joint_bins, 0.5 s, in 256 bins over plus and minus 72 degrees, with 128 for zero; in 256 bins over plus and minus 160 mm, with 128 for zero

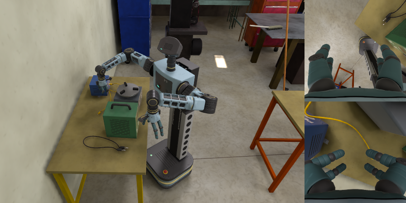R joints 115 91 -125 100 -93 80 103, 402 -490 149, 2 -1 -100, 5 100 -1, 41, tips 19 -29 113, 19 29 113, -19 28 113, -19 -29 113. L joints 144 60 -125 101 -63 99 -55, 437 311 383, 0 0 -100, 0 -100 0, 112, tips 19 66 131, 19 -66 131, -19 -66 131, -19 66 131. Torso joints 756. Base. Camera 935 998 1268, -45 -63 -63, -81 58 1

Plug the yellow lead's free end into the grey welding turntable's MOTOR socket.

112 90 133 104 144 118 104 94 128 128 128 128 128 128 128 128 128 128 128 128 128 128 128 128 128 128 128 255 128 128 128 128 128 128 128 128 128 128 128 128 128 128 128 128
